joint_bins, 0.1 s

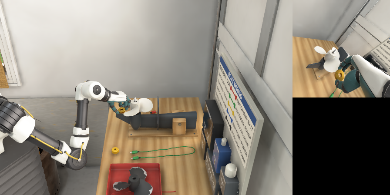R joints 28 24 126 5 -105 26, 489 -360 1043, 20 -9 -98, 89 -39 22, 30, tips 15 24 124, 24 69 125, 6 69 125, -10 43 56, -22 42 51. Torso joints 322. Base. Camera -476 -1125 1872, 71 46 -53, 54 -84 -1

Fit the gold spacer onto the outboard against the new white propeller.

146 120 105 124 127 117 41 128 127 128 128 128 128 128 128 128 128 128 128 128 128 128 128 128 128 128
